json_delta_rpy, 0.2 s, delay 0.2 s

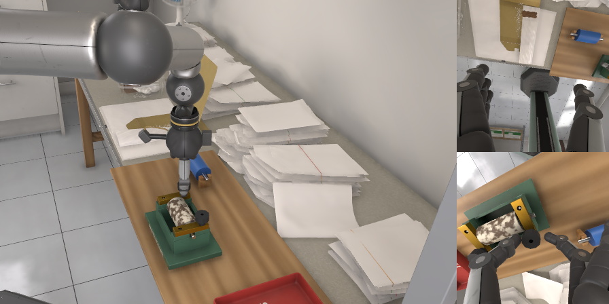R 520 -236 116, -1 -1 -100, 39 92 -1, 35, tips 0 -27 145, 23 102 130, 0 26 146, -23 100 132. L 544 133 321, 0 0 -100, 0 -100 0, 126, tips 0 76 145, 23 -74 147, 0 -74 147, -23 -74 147. Base. Camera 174 -1005 726, 43 73 -53, 88 -48 6

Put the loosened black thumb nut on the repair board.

{"right": {"position": {"x": 0.5, "y": 0.2, "z": 0.1}, "rotation": {"roll": 0.1, "pitch": 0.0, "yaw": -23.1}, "grip": 0.21, "thumb": {"thumb_x": 0.0, "thumb_y": 2.0, "thumb_z": 0.0}, "middle": {"middle_x": 0.0, "middle_y": -3.0, "middle_z": 0.0}}}
